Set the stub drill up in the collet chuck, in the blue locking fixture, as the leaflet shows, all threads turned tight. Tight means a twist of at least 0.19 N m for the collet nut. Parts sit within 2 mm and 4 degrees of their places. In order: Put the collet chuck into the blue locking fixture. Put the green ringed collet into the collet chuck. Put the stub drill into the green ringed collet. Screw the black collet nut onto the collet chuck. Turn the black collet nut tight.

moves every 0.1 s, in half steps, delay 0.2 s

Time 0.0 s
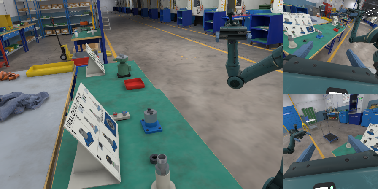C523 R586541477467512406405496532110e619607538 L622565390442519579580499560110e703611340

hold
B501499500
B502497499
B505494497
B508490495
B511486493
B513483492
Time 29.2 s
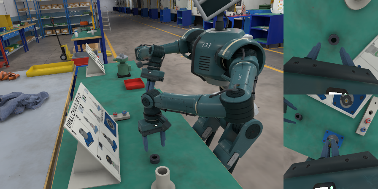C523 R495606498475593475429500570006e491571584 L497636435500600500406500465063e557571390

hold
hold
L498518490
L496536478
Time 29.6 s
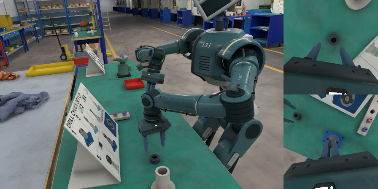C523 R495608498475593474429500570006e492573584 L497636435500600500406500465063e557571390

L496548478
L497548486
L498540494
L499526498
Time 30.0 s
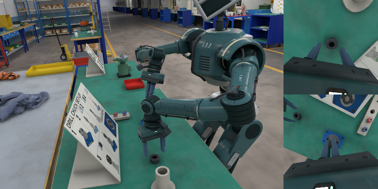C523 R495608498475593475429500570006e492573584 L497642432500600500406500465063e557573390

L500512500e498498501
hold
L500500500
R500502500
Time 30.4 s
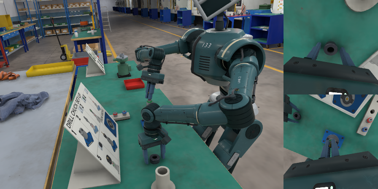C523 R495608498475593475429500570006e492572584 L496649431500600500406500465063e557575391

R500502500500500500514 L500500500500500500460
L500500500500500500460
L500500500500500500460
L500500500500500500460
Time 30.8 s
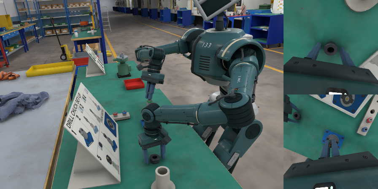C523 R495608498475593474429500570012e492573584 L496649431500600500406500465060e557575391

L500500500500500500460
L500500500500500500490
R500482500 L500490500500500500490
R500454500 L501476502500502500490
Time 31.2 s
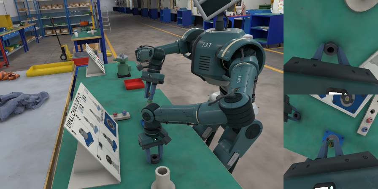C523 R495608498475593474429500570020e492573584 L496649431500600500406500465042e557575391

R491426510501504502519 L500458517500504500500
R478414527500512500500 L500444540500508500500
R459428551500520500500 L500436564500514500500
R443462576500526500500 L501432578500518500500
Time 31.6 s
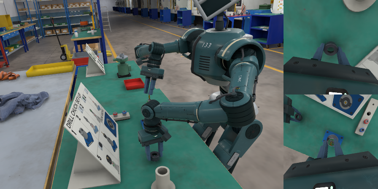C523 R495600499474593475429500571023e491568584 L497644432500600500406500467042e557573390

R433488590500530500500 L503432584500520500500
R431500596499532498500 L503430584500522500500
R429502596502534499500 L503430584500524500500e447472534
R429502596502536499500 L500430583500526500500e444466540
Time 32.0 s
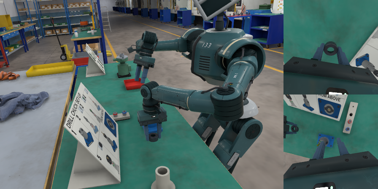C523 R484590514471593479443500582039e494563596 L497630448500600500402500478042e549570394

R429502596502534499500 L500432583500526500500
R429502596502534499500 L501432585502526499500
R430502594500532500500 L501432585502526499500
R432502593500528500500 L502432582500526500500
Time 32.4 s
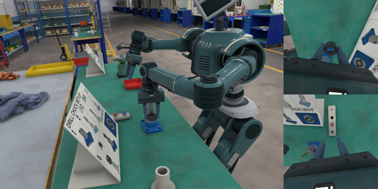C523 R469590534468594488465500594039e500564610 L497615465499600500400499496042e538564402

R438502587502522499500 L502432582500524500500
R449502570503516501500 L500432583500522500500
R467500544501508502500 L501438585500520500500e464438571
R486500520 L501448585500516500500e470436575
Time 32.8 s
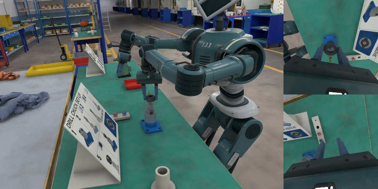C523 R454591553467594495485500599039e506564619 L497601483500600500401500515042e526557415

L501476568500512500500
L500520536
L499538509502504499500
L502524499
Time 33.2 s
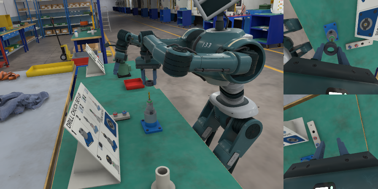C523 R450591559466594496488500599039e507564621 L497590499500600500404500526042e520546430

L500504500501500502500
R500500500500502500500 L500500500
R500500500
hold
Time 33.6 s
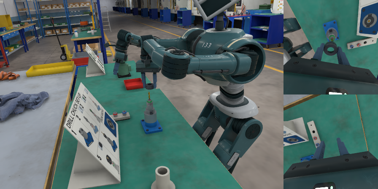C523 R450591559466594496488500599039e507564621 L497595502500600500404500529042e519549430

hold
L495514491
L489530483
L492540484
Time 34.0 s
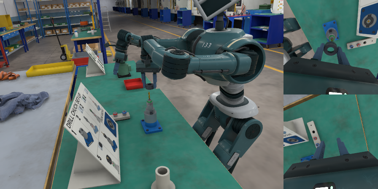C523 R450591559466594496489500599039e507564620 L497596501500600500404500529042e519549430

L497544492
L500548500
L500546500
L500536500
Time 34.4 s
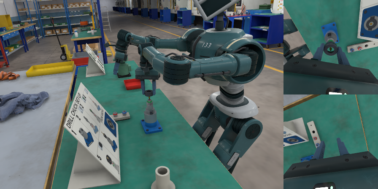C523 R450591559466594496489500599039e507564620 L496605499500600500404500529042e520553428

L500524500
L501518502
L501514502
L500508500
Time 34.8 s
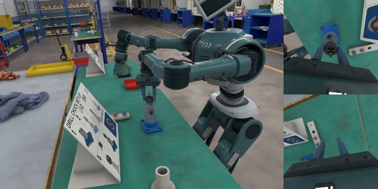C523 R450591559466594496489500599039e507564620 L496612499500600500404500529042e519557427

hold
hold
L499504498
L499506498
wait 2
L499506498500544500500
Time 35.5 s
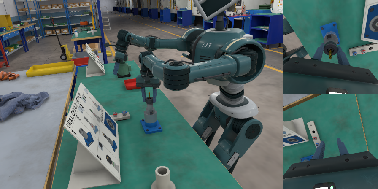C523 R450591559466594496489500599039e507564620 L496613499500600500404500529042e519559428

L499506498500586500500
L499506498502606499500
L501506497502606499500
L501506497502608499500
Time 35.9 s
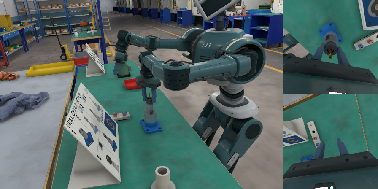C523 R450591559466594496489500599039e507564620 L496613499500600500422500563042e519559428

L501506497500608500500
L499506498500608500500
L499506498500608500500
L501506497500608500500
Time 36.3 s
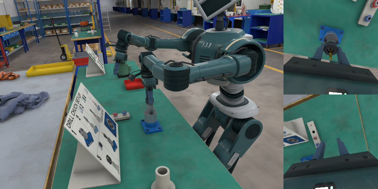C523 R450591559466594496489500599039e507564620 L496613499500600500479500598042e519559428

L501506497502608499500
L501506497501608497500
L501506497499606498500
L501506497499608498500
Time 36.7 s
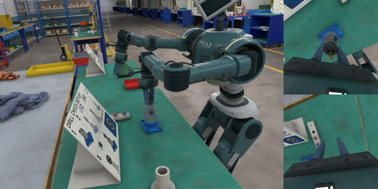C523 R450591559466594496489500599039e507564620 L496613499499600501562500578042e519560427

L501506497499608498500
L501506497499608498500
L501506497499608498500
L501506497501608497500
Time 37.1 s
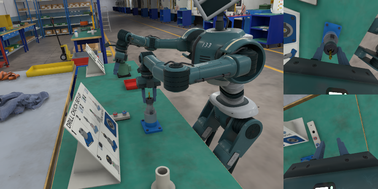C523 R450591559466594496489500599039e507564620 L496613499499600500599501513042e519560428

L501506496501608497500
L501506496499608498500e498496501
L501506496499606498500
L501506496499606498500
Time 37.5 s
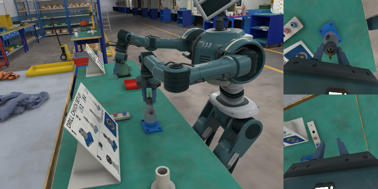C523 R450591559466594496489500599039e507564620 L496613499499600501579501439042e519560427

L501506496499608498500
L501506497499608498500
L499506498500608500500
L499506496500608500500
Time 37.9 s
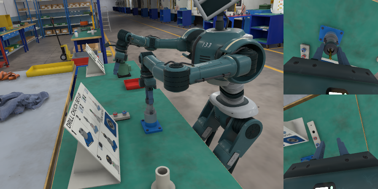C523 R450591559466594496489500599039e507564620 L496613499500600501514501401042e519560427

L499506496500606500500
L499506496500606500500
L499506498500602500500
L499506498500564500500
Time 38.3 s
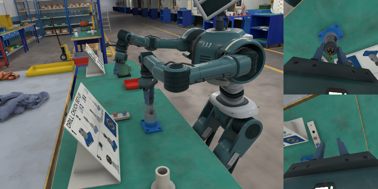C523 R450591559466594496489500599039e507564620 L496613499500600501441501420042e519560427

L499506498500526500500
hold
hold
L500500500
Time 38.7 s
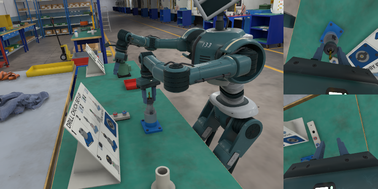C523 R450591559466594496489500599039e507564620 L496614499500600500415500448042e519560428

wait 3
L500500500500500500510
L500500500500500500509
hold
hold
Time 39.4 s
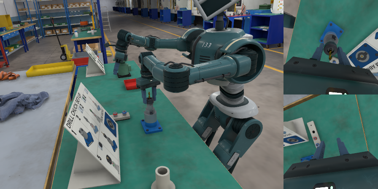C523 R450591559466594496489500599039e507564620 L496614499500600500415500448050e519560428

L500500500500498500500
L499502498500464500500
L499506498500420500500
L502506499500394500500
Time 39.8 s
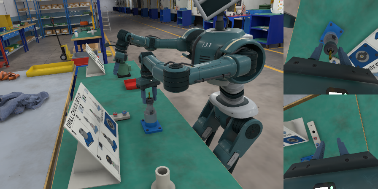C523 R450591559466594496489500599039e507564620 L496614499500600500415500448051e519560428

L502502499499388498500
L500500500499388498500
L500500500498388501500
L500502500498388501500
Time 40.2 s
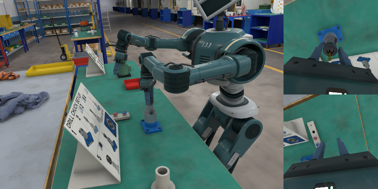C523 R450591559466594496489500599039e507564620 L496614499500600500477500403051e519561427

L500500500500388500500
L500500500500388500500
L500500500500388500500
L500500500500388500500
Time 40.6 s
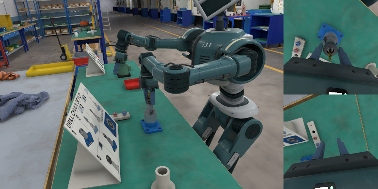C523 R450591559466594496489500599039e507564620 L496614499500600500555500417051e519561428

L500500500500388500500
L500500500497388499500
L500500500497388499500
L500500500500388500500e500494500
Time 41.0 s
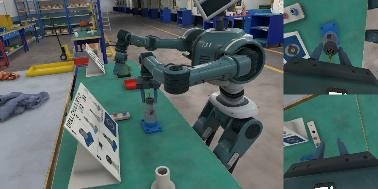C523 R450591559466594496489500599039e507564620 L496614499500600500599500483051e519562427

L500500500500388500500
L500500500498388501500
L500500500498388501500
L500500500500388500500
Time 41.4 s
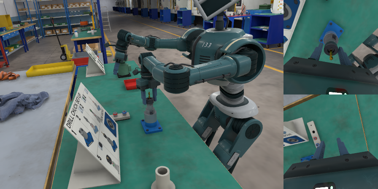C523 R450591559466594496489500599039e507564620 L496614499500600500585499553051e519561427

L500500500500388500500
L500500500498388501500
L500500500498388501500
L500500500500388500500
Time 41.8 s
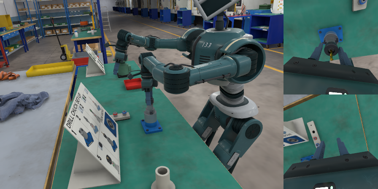C523 R450591559466594496489500599039e507564620 L496614499500600500509500600051e519561427

L500502500500388500500
L500500500500388500500
L500500500499390498500
L500500500499424498500
